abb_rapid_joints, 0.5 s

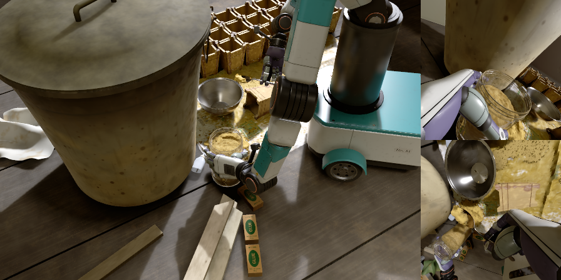R joints 21 46 -62 99 68 -19 106, 303 -42 204, 6 99 -14, 9 -14 -99, 0, tips 16 41 121, 24 54 121, 6 55 122, -8 29 64, -17 31 56. L joints 34 43 -81 48 42 55 81, 387 254 134, 15 -89 -44, -98 -19 6, 93, tips 11 11 120, 22 -113 114, 3 -106 122, -13 -105 119, -28 -97 101. Torso joints 6. Camera 182 1193 1204, 18 -67 -72, -98 -22 -4
T_ROB_R: MoveAbsJ [21.1,46.2,-61.9,99.2,68.3,-18.5,106.2], vmax, fine, tool0;
T_ROB_R: g_MoveTo 0.0;
T_ROB_R: Set_thumb [16.0,41.0,120.7];
T_ROB_R: Set_index [24.1,53.5,120.8];
T_ROB_R: Set_middle [5.9,54.6,122.0];
T_ROB_R: Set_ring [-7.9,29.0,64.1];
T_ROB_R: Set_little [-17.2,30.9,56.4];
T_ROB_L: MoveAbsJ [33.7,42.7,-81.2,48.0,41.7,54.9,81.2], vmax, fine, tool0;
T_ROB_L: g_MoveTo 93.1;
T_ROB_L: Set_thumb [11.5,11.2,119.6];
T_ROB_L: Set_index [21.9,-113.2,114.1];
T_ROB_L: Set_middle [2.6,-105.9,122.1];
T_ROB_L: Set_ring [-12.5,-104.7,118.9];
T_ROB_L: Set_little [-28.0,-97.2,100.7];
Set_torso [5.9];

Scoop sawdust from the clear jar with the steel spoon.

T_ROB_R: MoveAbsJ [18.1,38.0,-57.4,100.5,52.3,-26.1,118.6], vmax, fine, tool0;
T_ROB_R: Set_thumb [17.5,52.9,115.7];
T_ROB_R: Set_index [22.2,46.3,118.3];
T_ROB_R: Set_middle [6.0,50.9,120.2];
T_ROB_R: Set_ring [-8.2,29.2,63.1];
T_ROB_R: Set_little [-17.0,31.0,57.4];
T_ROB_L: MoveAbsJ [33.6,43.2,-81.0,48.8,41.8,54.5,80.8], vmax, fine, tool0;
T_ROB_L: g_MoveTo 91.0;
T_ROB_L: Set_thumb [11.8,7.4,120.0];
T_ROB_L: Set_index [22.0,-113.7,113.9];
T_ROB_L: Set_middle [4.0,-97.6,123.6];
T_ROB_L: Set_ring [-12.5,-104.1,119.1];
T_ROB_L: Set_little [-27.9,-97.0,100.8];
